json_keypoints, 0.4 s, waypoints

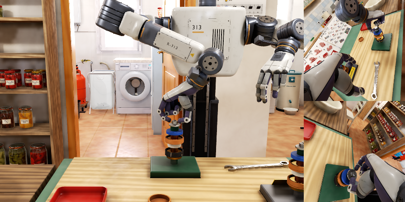R 435 -133 162, 0 1 -100, -39 -92 0, 12, tips 18 28 107, 18 66 108, 6 44 69, -10 40 60, -22 40 54. L 403 156 246, 0 0 -100, -76 65 0, 77, tips 15 -1 124, 24 -92 125, 6 -93 125, -10 -40 66, -22 -39 60. Base. Camera 1378 -158 423, -98 -5 -20, -5 100 0
{"right": {"points": [436.0, -133.3, 281.9, 441.8, -118.0, 162.0, 429.2, -147.2, 161.9], "thumb": [18.0, 27.8, 107.1], "index": [17.7, 65.8, 108.3], "middle": [6.3, 43.5, 68.7], "ring": [-10.0, 40.4, 59.9], "little": [-21.7, 39.8, 53.5]}, "left": {"points": [403.6, 156.9, 365.5, 366.9, 188.2, 245.4, 440.1, 124.7, 245.6], "thumb": [15.0, -0.8, 124.2], "index": [23.8, -92.4, 125.2], "middle": [6.2, -92.9, 125.4], "ring": [-9.9, -40.3, 66.4], "little": [-21.5, -39.4, 59.5]}, "base": [0.0, 0.0, 0.000]}

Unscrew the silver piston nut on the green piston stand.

{"right": {"points": [436.9, -130.2, 279.9, 450.5, -121.6, 160.0, 424.3, -139.4, 159.9], "thumb": [17.9, 27.5, 107.4], "index": [17.8, 66.3, 108.3], "middle": [6.3, 43.5, 73.7], "ring": [-10.0, 40.3, 65.1], "little": [-20.9, 38.6, 59.6]}, "left": {"points": [403.0, 156.5, 365.1, 366.7, 187.6, 245.0, 439.9, 125.0, 245.3], "thumb": [15.2, -1.0, 124.0], "index": [23.8, -92.5, 125.1], "middle": [6.1, -92.5, 125.4], "ring": [-10.0, -39.8, 65.9], "little": [-21.4, -39.5, 59.5]}, "base": [0.1, 0.1, -0.001]}
